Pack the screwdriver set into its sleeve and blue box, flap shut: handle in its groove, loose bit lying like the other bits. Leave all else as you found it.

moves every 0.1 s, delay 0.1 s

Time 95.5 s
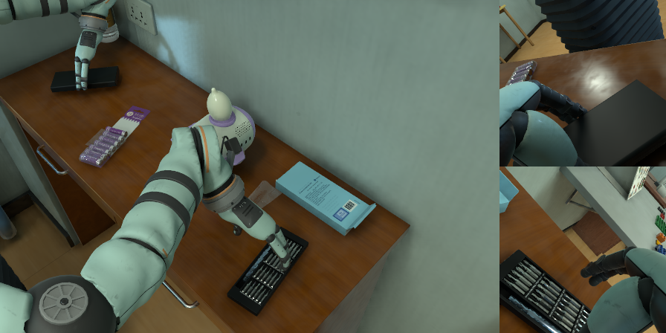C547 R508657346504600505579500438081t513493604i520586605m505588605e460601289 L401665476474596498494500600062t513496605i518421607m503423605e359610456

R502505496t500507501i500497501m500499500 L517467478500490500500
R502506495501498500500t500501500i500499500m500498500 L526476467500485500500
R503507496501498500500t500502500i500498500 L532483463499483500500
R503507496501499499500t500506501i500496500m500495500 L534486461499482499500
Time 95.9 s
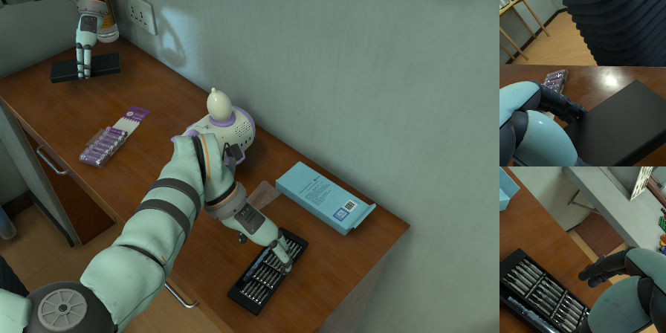C547 R509659345505600506579500439074t513498605i520583606m505586605e460602288 L407653470474596497483499599062t513496605i518421607m503423605e354605459

R502507496501498499500t500498499i500501500m500499500 L534488461499481499500
R502506496 L533488461499481499500
R502506496501499499500 L533487461499481499500
R501506497 L534488460499481499500
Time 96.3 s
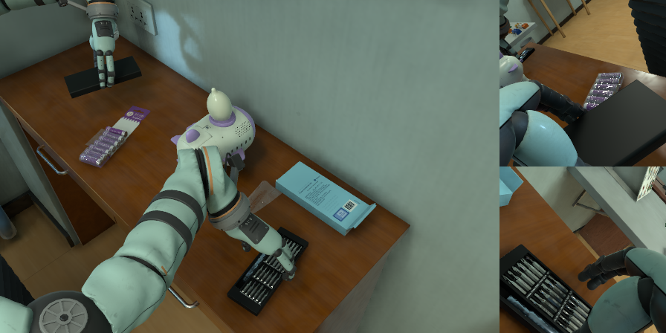C547 R510664344505600508581500442072t512498605i520582606m505582605e459604287 L423647451476596489454499589062t513496605i518421607m503423605e356608457

R500506498 L534488461500481499500
R500505498 L534488461500482499500
R500504499 L532488463499483499500
R499503499 L528489467499484499500
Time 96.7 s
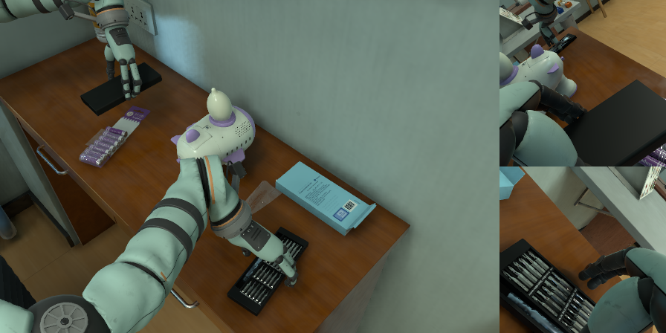C547 R511667343506599508582500442075t512496604i520583606m505583605e459605286 L438642434480596483431499573061t513496605i518421607m503423605e361610455

R499502499 L521491475500488499500
R499501499 L513494483500492499500
R499500499 L506496491
hold
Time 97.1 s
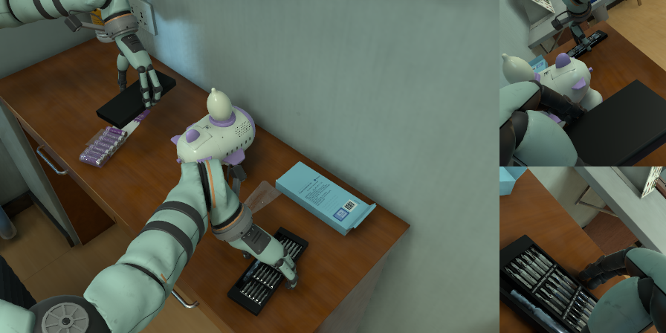C547 R511669343506599508582500442075t512496604i520583606m505583605e458606287 L448639422484596479419499559061t513496605i518421607m503423605e366611453

hold
Rt500504500i500498500m500497500
Rt500506500i500496500m500495500 L500498499
Rt500506500m500495500
Rt500506500i500496500m500495500
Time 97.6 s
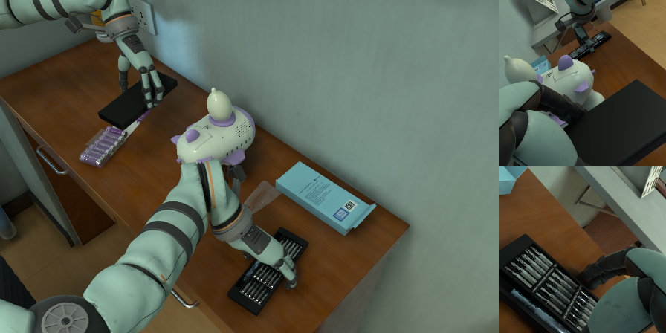C547 R511669343506599508582500442070t513499604i520581606m505581605e458606287 L449639422484596479419500559061t513496605i518421607m503423605e366611452

Rt500506500i500496500m500495500
Rt500506500i500496500m500495500
Rt500501500i500496500m500495500
Ri500496500m501500500
